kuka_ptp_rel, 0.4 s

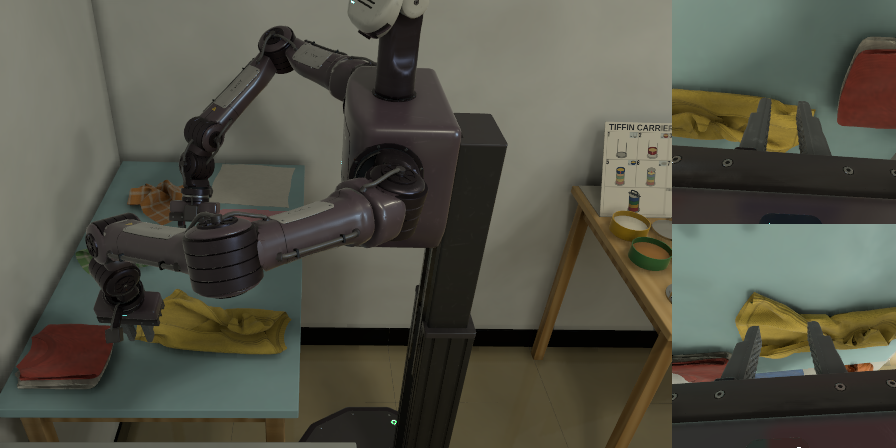R joints 96 50 -126 100 -34 17 56, 480 -142 960, 3 51 -86, -100 6 1, 44. L joints 99 40 -118 89 -57 17 47, 527 172 997, -2 -26 -97, 100 -6 0, 24. Torso joints 848. Base. Camera 205 1037 1868, -4 -82 -57, -100 2 4

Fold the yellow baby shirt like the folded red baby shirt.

R: PTP_REL {A1 -2.30, A2 0.89, A3 0.31, A4 -4.18, A5 3.12, A6 4.57, A7 -3.08}
L: PTP_REL {A1 0.04, A2 0.11, A3 0.01, A4 0.16, A5 0.00, A6 -0.06, A7 0.03}
